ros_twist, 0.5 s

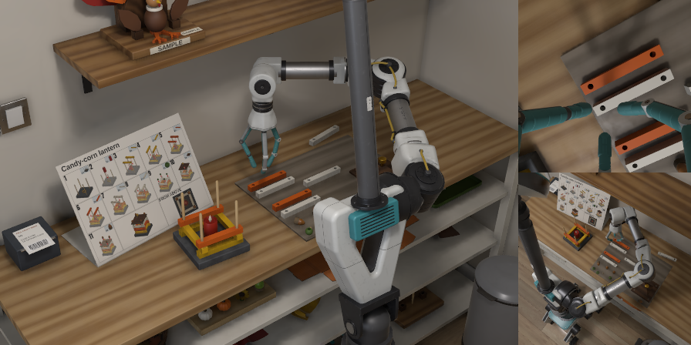R 594 -49 108, 0 1 -100, -81 -59 -1, 34, tips 0 -23 199, 20 12 200, -20 12 200. Base. Camera -1100 1053 1482, 69 -45 -57, -54 -84 0

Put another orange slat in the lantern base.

twist: {linear: {x: 0.041, y: -0.059, z: -0.087}, angular: {x: -0.02, y: 0.01, z: -0.84}}
gripper: {position: 0.034}
thumb: {thumb_x: 0.000, thumb_y: 0.000, thumb_z: 0.000}
index: {index_x: 0.000, index_y: 0.000, index_z: 0.000}
middle: {middle_x: 0.000, middle_y: 0.000, middle_z: 0.000}
cmd_vel: {linear: {x: 0.000, y: 0.000}, angular: {z: 0.000}}
